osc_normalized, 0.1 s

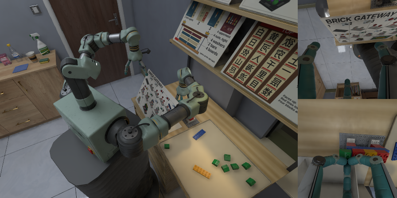R 600 -112 112, 0 0 -100, -77 -64 0, 4, tips 0 -10 132, 9 5 131, -9 5 131. L 483 182 336, 0 0 -100, 0 -100 0, 142, tips 0 82 147, 71 -41 147, -71 -41 147. Base. Camera -127 -508 944, 51 51 -70, 65 -76 -8

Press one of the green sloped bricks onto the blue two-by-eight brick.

[-0.010, -0.006, -0.007, 0.030, -0.032, 0.000, 1.00, 0.000, 0.000, 0.000, 0.000, 0.000, 0.000, 0.000, 0.000, 0.000, 0.000, 0.003, 0.000, 0.000, 0.000, 0.000, -1.00, 0.000, 0.000, 0.000, 0.000, 0.000, 0.000, 0.000, 0.000, 0.000, 0.000, 0.000, 0.000]
